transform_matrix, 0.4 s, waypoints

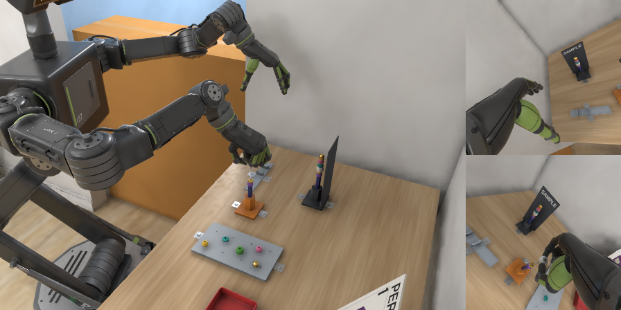R 584 -120 930, 0 0 -100, 100 -6 0, 5, tips 18 32 106, 18 60 108, 7 45 65, -10 42 57, -22 41 52. L 597 107 1046, 0 0 -100, -100 0 0, 96, tips 15 12 123, 21 -106 124, 4 -106 125, -13 -107 122, -28 -104 102. Base. Camera 660 -936 1515, -12 82 -56, 99 14 -1
right matrix: 0.059 0.998 0.001 0.584 0.998 -0.059 0.004 -0.120 0.004 0.000 -1.000 0.930; gripper: 0.005; thumb: 0.018 0.032 0.106; index: 0.018 0.060 0.108; middle: 0.007 0.045 0.065; ring: -0.010 0.042 0.057; little: -0.022 0.041 0.052
left matrix: 0.001 -1.000 -0.002 0.597 -1.000 -0.001 0.001 0.107 -0.001 0.002 -1.000 1.046; gripper: 0.096; thumb: 0.015 0.012 0.123; index: 0.021 -0.106 0.124; middle: 0.004 -0.106 0.125; ring: -0.013 -0.107 0.122; little: -0.028 -0.104 0.102
base: 0.000 0.000 0.000

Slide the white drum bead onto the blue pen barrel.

right matrix: 0.058 0.998 0.001 0.585 0.998 -0.058 0.004 -0.120 0.004 0.001 -1.000 0.919; gripper: 0.000; thumb: 0.018 0.034 0.105; index: 0.018 0.055 0.106; ring: -0.011 0.042 0.058; little: -0.021 0.041 0.052
left matrix: 0.001 -1.000 -0.003 0.597 -1.000 -0.001 0.002 0.108 -0.002 0.003 -1.000 1.046
